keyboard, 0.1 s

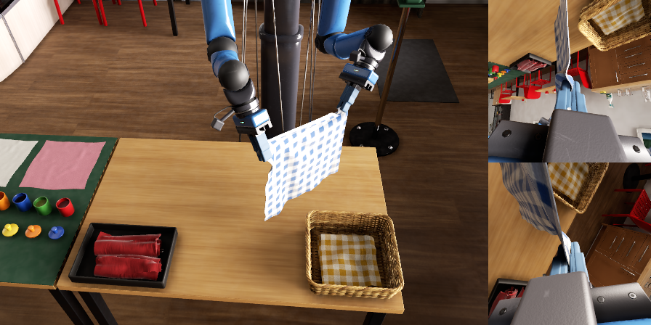R 28 789 792, 33 86 -40, 55 -52 -66, 6. L 267 798 996, -46 69 -56, 63 -19 -76, 2. Base. Camera 1156, -2 72 70, 100 3 0

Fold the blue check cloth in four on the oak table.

R> a4 f6 w2 x2 L> a6 f6 w1 i1 q1 x2
